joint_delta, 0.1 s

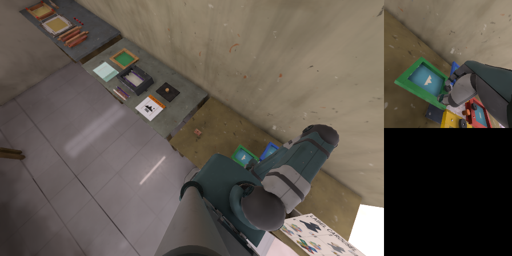R joints 8 86 141 -90 -3, 301 -22 995, 10 -4 -99, 99 -11 10, 18, tips 15 24 124, 15 70 125, 6 43 74. Torso joints 988. Base. Camera -18 210 1913, 27 24 -93, 66 -75 0

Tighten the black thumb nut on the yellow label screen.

R505503510471524499t500500500i500499500m500500500
